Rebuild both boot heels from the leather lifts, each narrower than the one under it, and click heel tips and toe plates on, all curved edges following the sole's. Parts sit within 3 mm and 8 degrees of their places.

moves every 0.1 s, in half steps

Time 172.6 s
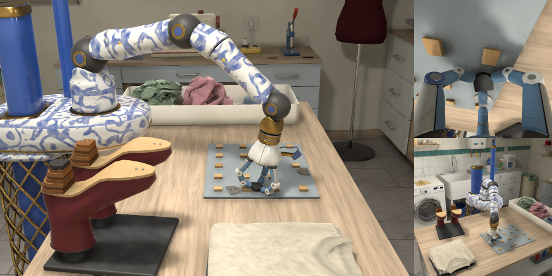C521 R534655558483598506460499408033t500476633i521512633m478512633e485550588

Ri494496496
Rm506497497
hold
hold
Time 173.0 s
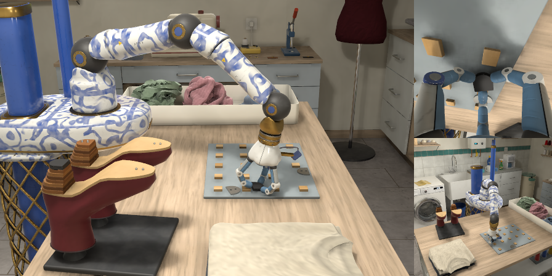C521 R534655558483598506460499408031t500476632i521511632m479512632e485550588

R503484500
R505464496500498500500
R496436492501486498500
R484414485505472496500
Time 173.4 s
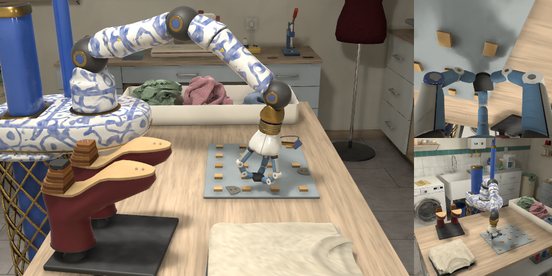C521 R534644556484598506468500405031t500476632i521511632m479512632e484544588

R467412480506458495500
R457418477508448493500
R448424476508444493500
R442428474509442494500e440430479
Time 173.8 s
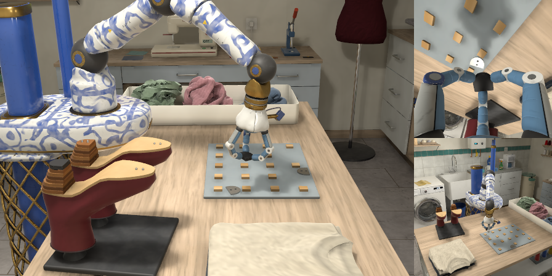C521 R524627551487599505507506400031t500476632i521511632m479512632e474527586

R439430474508442496500e437436480
R438434473506442495500
R435436473506442495500i495496498m505497497
R432438473506442495500
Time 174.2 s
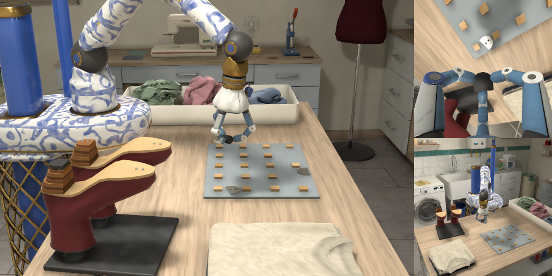C521 R510612546490599504550508414031t500476632i521511632m479512632e460512583

R431440472506442495500
R431440472506442495500
R429444471505442496500
R427448470505442496500
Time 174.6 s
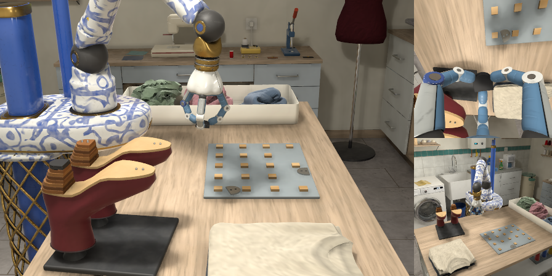C521 R494600539492600503583508444031t500476632i521511632m479512632e445502584

R424452467504442495500
R423460466504442495500
R418470465502442497500
R417480464502442497500
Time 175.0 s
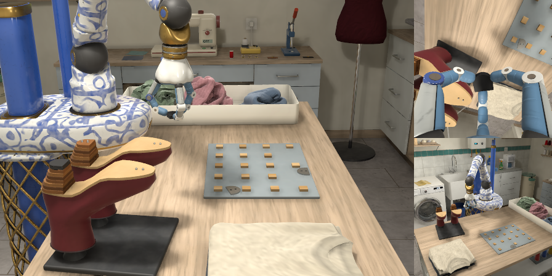C521 R476592532495600502599505486031t500476632i521511632m479512632e432496586

R415492463502440497500
R416502461502440497500m504496498
R416508461501442496500
R416510461501442496500
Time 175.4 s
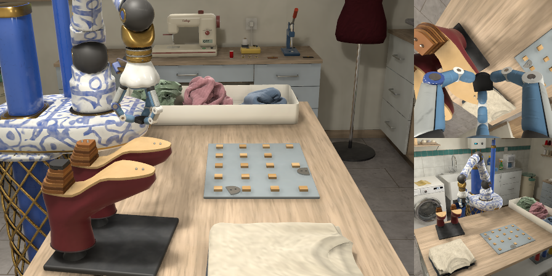C521 R460592525497600501597502526031t500476632i521511632m479511632e423494586

R416508461500442497500
R415510463500444497500
R421510465500452497500
R429508468500464497500
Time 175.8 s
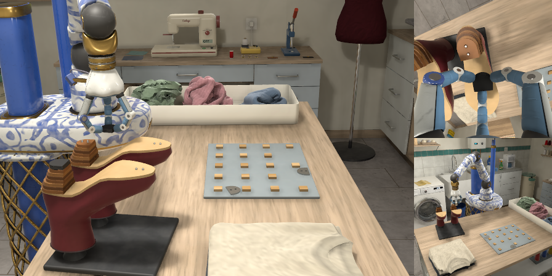C521 R439595515500600501576500565031t500476632i521511632m479511632e416495583

R448504476498480499500
R468502486497492500500
R486502495
hold
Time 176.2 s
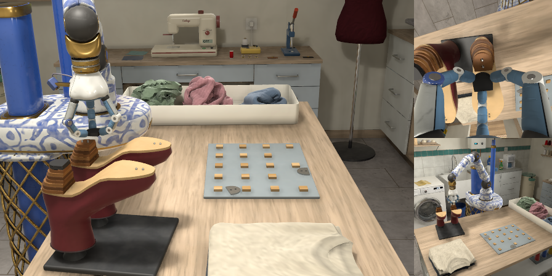C521 R433595513500600500572500570031t500476632i521511632m479511632e413495582

R500500500
Ri496496497m505498498
R499500502
R489502504502500501500
R478506506503498500500
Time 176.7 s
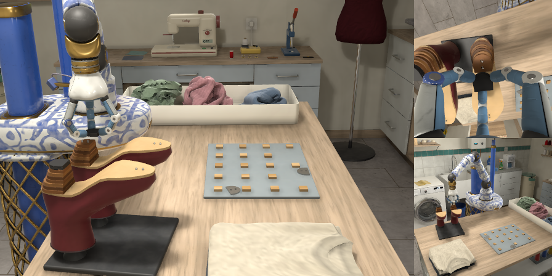C521 R432596513499600500572500570031t500476632i521510632m479511632e413495582

R474514508503498500500
R474518508503498502500
R484516505
R494512501t500503499i496498498m503498498
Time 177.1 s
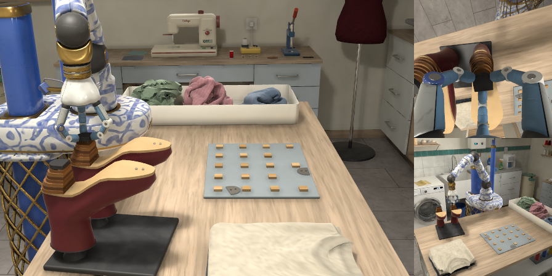C521 R427599515499600502571499571031t500476632i521510632m479511632e412495581

R500508500t500501499i499499499m501499499
Rt500499500i501500500m499500500
Rt500499500i501500500m499501500
R500500500t500498500i502501500m498501500
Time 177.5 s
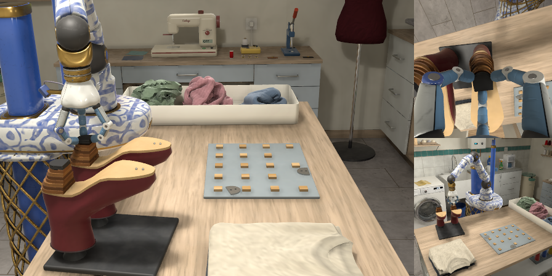C521 R427600515499600502571500571034t500475632i522511632m478512632e412496581

hold
Rt500498500
R500496500t500499500i501501500
R500484500497500498500i500502500m500501500
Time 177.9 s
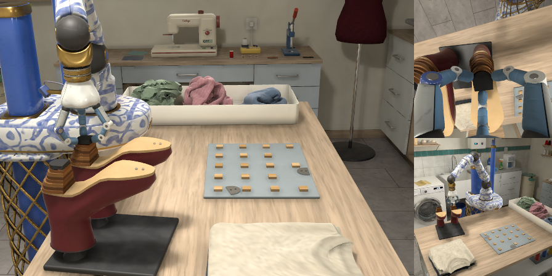C521 R427600514499600502571500571037t500473632i524511632m477512632e412495581

R498472499t500504500i497500500m502500500
R497478500498500499500t500510500i492497500m507497500
R500492500t500512500i489495500m510495500
Rt500502500i497499500m503498500
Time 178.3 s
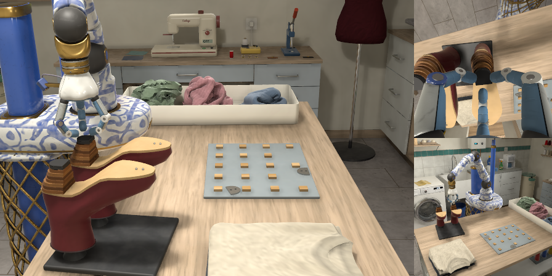C521 R427596514500600500571500571024t500481632i518510633m482510632e411494584

R500502500t500500499i497498498m503498498
R500504500t500498500i498499500m502499500
R500504500t500503500i496498500m504498500
R500504500t500504501m503498501
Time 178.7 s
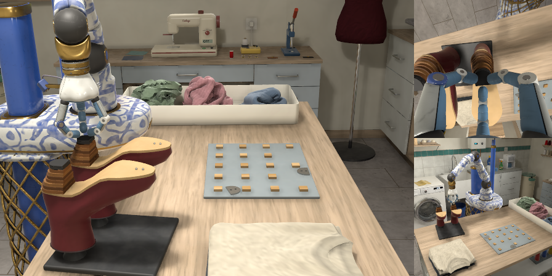C521 R427597514500600500571500571018t500481632i514508632m485508632e411494583

R500506500t500504500
R500510500t500502499i497498498m503498498
R500516500t500501500i499500500m501500500
R500520500t500501499i498498499m503499499
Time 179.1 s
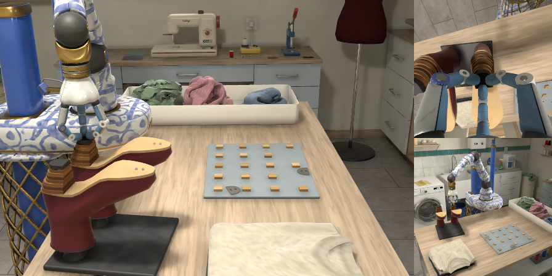C521 R427599514500600500571500571011t500486631i511507631m488507631e411495582

R500522500t500504499i495497497m506497497
R500522500t500506497i491495494m509495494
R500520503
Ri495497498m505497498
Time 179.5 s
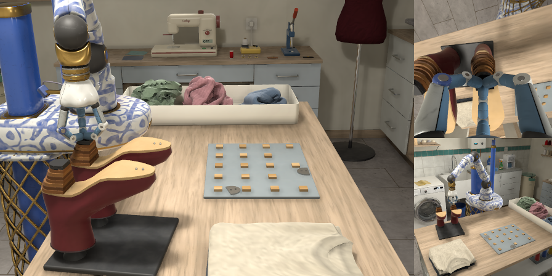C521 R427600514500600499571501571002t500490627i508504627m493504627e411495582

Rt500501501i496498499m504498499
Rt500501502i496499500m504498500
Ri497499500m503498500
Rt500500502m502499500
R500520503t500500502i498500501m502499501
R500524503i499500501m501500501
Rt500499503i499501502m501500502
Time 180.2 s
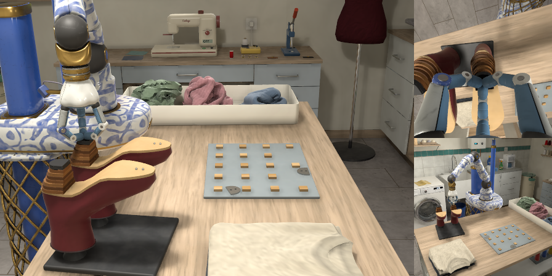C521 R427600514500600499571501571002t500490627i507503627m492504627e411495581

R500524503m500500502
hold
Rm501500502
R500522503
R500508503
R505488504
R523460513501500498500t500494503i504504502m496503502
